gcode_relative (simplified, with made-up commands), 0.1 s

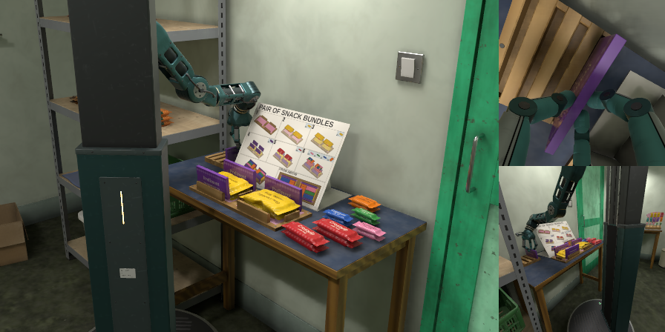R 471 -312 81, 7 -8 -99, -73 -69 0, 15, tips 0 -17 153, 13 7 151, -13 7 151. Base. Camera -1532 -385 730, 94 2 -34, 2 -100 1

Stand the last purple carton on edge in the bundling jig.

G91 G1 X0.0 Y0.0 Z4.1 A0.0 B0.0 C0.0 S0.0
